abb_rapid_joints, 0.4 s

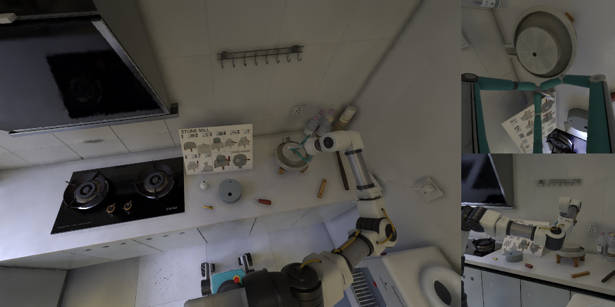R joints 44 71 -16 89 -99 84 44, 615 -464 207, 49 17 -86, -70 66 -27, 10, tips 0 -11 166, 10 5 167, -11 5 167. Torso joints 311. Base. Camera 105 -24 1025, 56 -10 -82, -18 -98 -1
MoveAbsJ [43.5,71.2,-16.1,88.5,-99.2,83.7,44.3], vmax, fine, tool0;
g_MoveTo 10.4;
Set_thumb [0.0,-11.3,166.5];
Set_index [10.3,5.4,166.9];
Set_middle [-10.6,5.3,166.7];
Set_torso [311.3];
Set_base [0.0,0.0,0.0];

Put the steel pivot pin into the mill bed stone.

MoveAbsJ [37.0,70.9,-9.2,84.9,-95.2,71.2,22.3], vmax, fine, tool0;
g_MoveTo 0.0;
Set_thumb [0.0,-8.3,164.5];
Set_index [5.6,3.5,164.8];
Set_middle [-5.6,4.3,165.7];
Set_base [-0.1,-0.1,0.0];
